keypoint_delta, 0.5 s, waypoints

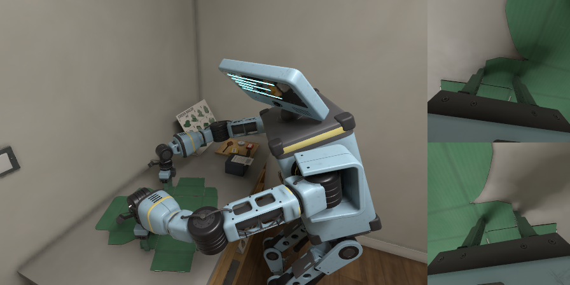R -252 739 971, 1 100 -5, 6 5 100, 63. L -269 739 644, 0 100 5, 5 -5 100, 63. Base. Camera 754, -1 44 90, 100 2 0

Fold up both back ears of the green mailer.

R500464492500495494499502484 L499463508502495508501503517
